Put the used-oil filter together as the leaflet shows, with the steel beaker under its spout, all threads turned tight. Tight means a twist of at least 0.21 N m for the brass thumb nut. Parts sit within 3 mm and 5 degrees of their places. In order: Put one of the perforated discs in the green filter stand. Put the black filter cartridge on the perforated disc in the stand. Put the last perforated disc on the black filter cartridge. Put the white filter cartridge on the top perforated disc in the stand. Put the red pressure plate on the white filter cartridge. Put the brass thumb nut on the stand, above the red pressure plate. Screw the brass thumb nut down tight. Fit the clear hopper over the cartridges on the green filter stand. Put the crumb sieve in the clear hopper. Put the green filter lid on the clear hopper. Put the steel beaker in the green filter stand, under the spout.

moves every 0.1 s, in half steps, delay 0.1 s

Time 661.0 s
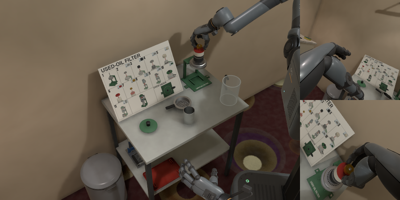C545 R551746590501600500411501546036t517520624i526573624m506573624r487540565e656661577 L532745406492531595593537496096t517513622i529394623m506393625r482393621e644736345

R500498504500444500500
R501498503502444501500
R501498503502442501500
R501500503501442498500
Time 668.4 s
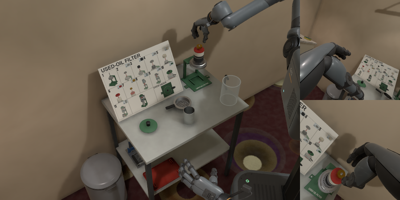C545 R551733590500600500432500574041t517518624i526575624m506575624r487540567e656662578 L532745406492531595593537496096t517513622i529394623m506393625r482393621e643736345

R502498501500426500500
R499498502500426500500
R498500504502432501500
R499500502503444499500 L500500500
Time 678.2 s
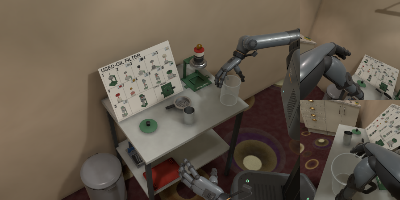C545 R590780553510591460403500474096t517480618i530613620m506614621r481614617e695722571 L532745406492531595593537496096t517513622i529394623m506393625r482393621e644736345

hold
Rt500505503i499492504m500495503r501495503
Rt500510505i499487505m500489504r501489504
Rt500511505i498485504m500488503r501489504
Rt500510503i500496501m500489501r501490502
Rt500498499i500504499m500490501r501490500
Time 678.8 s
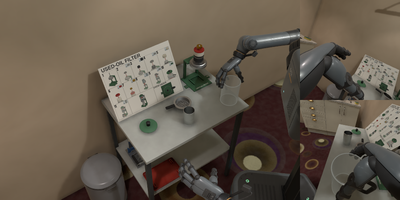C545 R590780553510591460403500474096t517486621i529603624m506605624r482605621e695722571 L532745406492531595593537496096t517513622i529394623m506393625r482393621e644736345

Rt500505502i499492502m500498501
Rt500519504i498479504m500495501
Rt501538504i498471503m500493500
Rt502544503i498473502m500489500
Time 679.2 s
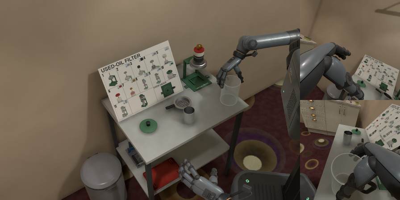C545 R590780553510591460403500474096t517487622i529601624m506599625r483595621e695722571 L532745406492531595593537496096t517513622i529394623m506393625r482393621e644736345

Rm500489500
Rt502536502i498472502m500487500
hold
hold
R500500500
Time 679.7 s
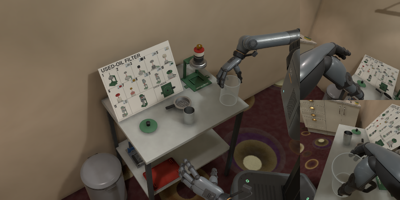C545 R590780553510591460403500474088t515495623i528600624m506599625r483595621e695722571 L532745406492531595593537496096t517513622i529394623m506393625r482393621e644736345

R499496502
R499488502
R500480500t505534502
R501472498
R501470498
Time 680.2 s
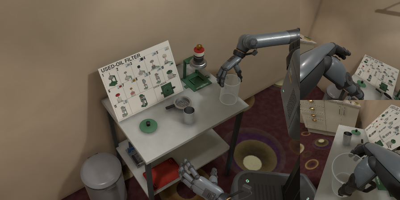C545 R590778553510591460403500475088t515495623i528600624m506599625r483595621e695722571 L532745406492531595593537496096t517513622i529394623m506393625r482393621e644736345

R500474500
R500482500
R498490499
hold
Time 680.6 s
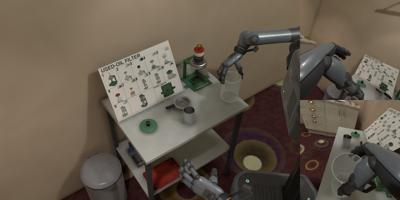C545 R590772553510591460403500475088t516495623i528600624m506598625r483595621e696721571 L532745406492531595593537496096t517513622i529394623m506393625r482393621e644736345

hold
R500498500
R500494500
R498476506
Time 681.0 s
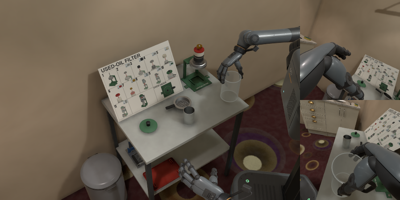C545 R590772553510591460403500475088t516495623i528600624m506598625r483595621e696721571 L532745406492531595593537496096t517513622i529394623m506393625r482393621e644736345

R494456515500502500500
R487434529500512500500e498494504
R482416540500522500500e498488506
R477410542500528500500e494486508
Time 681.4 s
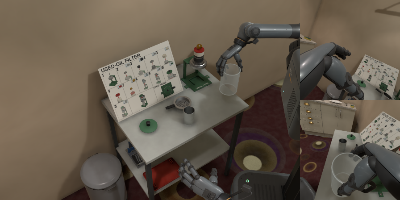C545 R588760558508591459402500481088t516494623i528600624m506598625r483595621e695721571 L532745406492531595593537496096t517513622i529394623m506393625r482393621e644736345

R475412543500532500500e493488510
R471412542500536500500e490488513
R470416539500536500500e478508515
R470420539502536501500e475508517
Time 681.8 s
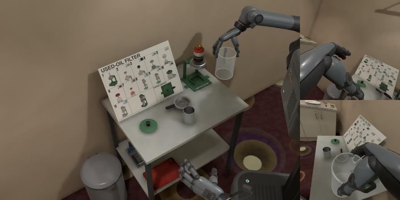C545 R581741567498591459400500506088t516495623i528600624m506598625r483595621e694718573 L532745406492531595593537496096t517513622i529394623m506393625r482393621e644736345

R469422537502536501500e475486522
R468424534500536500500e474470526
R466424533500536500500e471464527
R463426534502536501500e467460527
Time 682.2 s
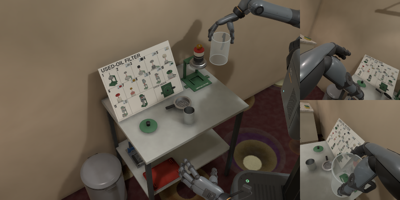C545 R574724576487591461406500534088t516495623i528600624m506598625r483595621e688716578 L532745406492531595593537496096t517513622i529394623m506393625r482393621e644736345

R460426533502536501500e465454526
R455426533500536500500e456446527
R453428532500534500500e453444523
R450438530502532501500e453444519
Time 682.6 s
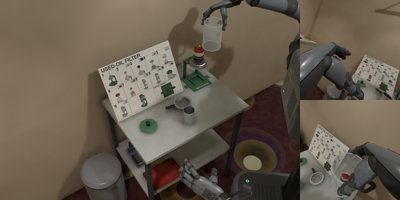C545 R564708584477592467419501558088t516495623i528600624m506598625r483595621e679705584 L532745406492531595593537496096t517513622i529394623m506393625r482393621e644736345

R449454528502528501500e455446513
R455482524500522500500t504533502i498472502m499487500
R464512517500518500500
R480548511502516501500
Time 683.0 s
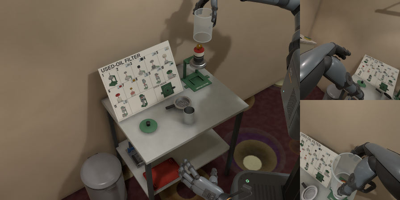C545 R554701590472592472432501573088t517494623i528599624m506598625r483595621e669693587 L532745406492531595593537496096t517513622i529394623m506393625r482393621e644736345

R491574505501514503500
R499580502499508502500e516524498
R502576501e516526498
R500570500
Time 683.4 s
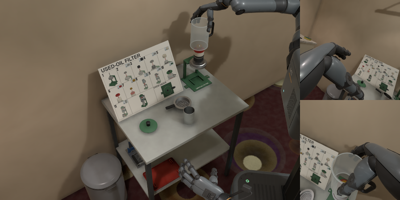C545 R551716591469592475438500579088t517494623i528599624m506598625r483595621e670695587 L532745406492531595593537496096t517513622i529394623m506393625r482393621e644736345

R500566500
R500562500
R502556501e503520499
R502546501t502532502i498472502m499487500e504524500
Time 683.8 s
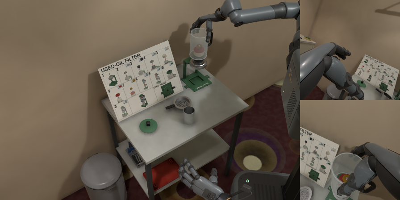C545 R551731591469592475438500578088t517494623i528599624m506598625r483595621e673698587 L532745406492531595593537496096t517513622i529394623m506393625r482393621e644736345

R500538500
R500522500
hold
hold
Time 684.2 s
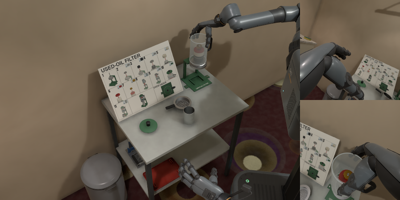C545 R551738591469592475438500578088t517494623i528599624m506598625r483595621e673701587 L532745406492531595593537496096t517513622i529394623m506393625r482393621e644736344

hold
R505506504500504500500
R508514508
R507516505501502498500
R502514501
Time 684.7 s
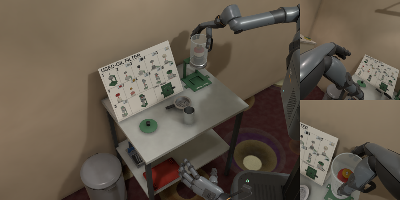C545 R552740592468592476439500580088t517494623i528599624m506598625r483595621e674702586 L532745406492531595593537496096t517513622i529394623m506393625r482393621e644736344

R500514500
R500514500
R500508500
hold
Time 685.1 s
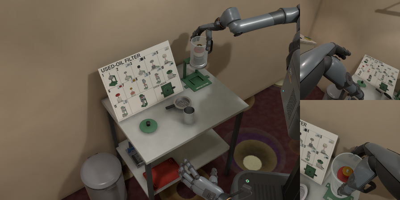C545 R552743592469592476440500580088t517494623i528599624m506598625r483595621e674702586 L532745406492531595593537496096t517513622i529394623m506393625r482393621e644736344

hold
Rt501516502i499486502m500493500
Rt501500500i500499500m500499500
Rt500499500i500501500m500501500r500501500
Ri500502500m500502500r500502500
Rt500500501i500502501m500503500r500503500
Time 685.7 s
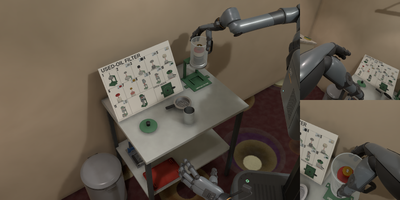C545 R552743592469592476440500580093t517490622i529601624m506599625r483595621e674702586 L532745406492531595593537496096t517513622i529394623m506393625r482393621e644736344

Rt500500501i500501501m500503500r500504500
Rt500495499i500504499m500508499r499511500
Rt501491496i501506497m500511497r499514497
Rt501492496i501506497r499511497
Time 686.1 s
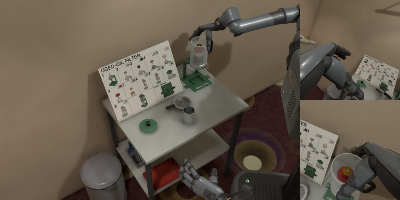C545 R552743592469592476440500580096t516484621i529608623m506605625r482604621e674702586 L532745406492531595593537496096t517513622i529394623m506393625r482393621e644736344

Rt501495497i501505497
Rt500498499i500497502m500498501r500500501
Rt500509504i499486505m500492502r501493503
Rt499525508i499479505m500489501r500501500
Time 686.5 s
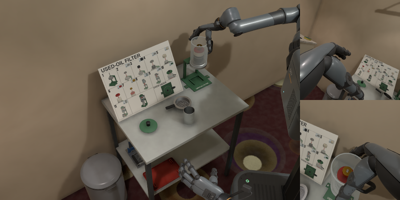C545 R552743592469592476440500580096t517478618i529608622m506610623r482611619e674702586 L532745406492531595593537496096t517513622i529394623m506393625r482393621e644736344

Rt500532508i498475505m500488501r501493502
Rt500525506i499479504m500488501
Rt502525503i498477501m500490501r501488501
R504498500t503517503i499482502m500496501r501488500
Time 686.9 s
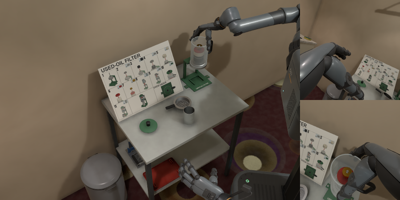C545 R552743592469592476440500580096t515486621i529602625m506596624r482604621e674702586 L532745406492531595593537496096t517513622i529394623m506393625r482393621e644736344

R509484504t503508501i499488501m500501500
R510466507t503499499i500494500m500501500
R514454508t501495498i499494501m500501500
R515446511t500494498i500496501
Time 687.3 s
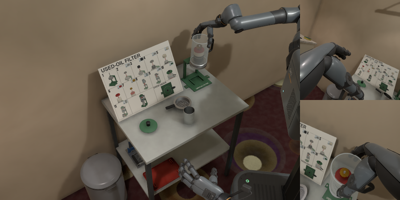C545 R554738593469592476440500580090t518490621i528596625m506597625r483593621e675703586 L532745406492531595593537496096t517513622i529394623m506393625r482393621e644736344

R516440513t499497499i500497500m500500501r500499500e511500496
R516446513500502500500i502515496m500513498r499513499
R511460509t500498500m500512498
R507476505500500500500t500496499i502515496m500512497r499514498
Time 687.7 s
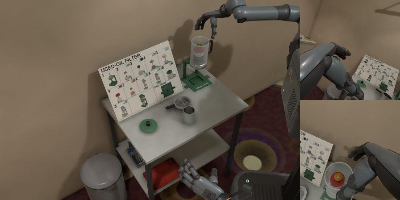C545 R557727596468592476440500580096t517486620i529601624m506604624r483599621e677704585 L532745406492531595593537496096t517513622i529394623m506393625r482393621e644735345

Rr499509498
hold
hold
hold
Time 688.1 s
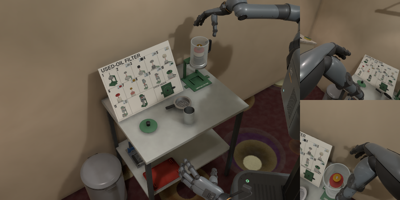C545 R558725596468592476440500580096t517482619i530611621m506612622r482612618e677704585 L532745406492531595593537496096t517513622i529394623m506393625r482393621e644736345

Rt500501500r500499500
Rt500502502i500498502m500499501r502478502
Rt500504502i500497502m500497501r505446490
Rt500504502i500496502m500496502r505433460
Rm500496502r503454451
Rt500502501i500498501r501481463
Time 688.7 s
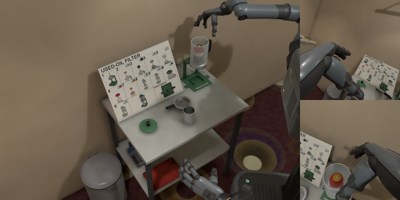C545 R558725596468592476440500580096t517485621i529608623m506609623r486559608e677704585 L532745406492531595593537496096t517513622i529394623m506393625r482393621e644736345

hold
Rr500499494
Rr500500495
R500492500500496500500t500511502i500496501m500496500
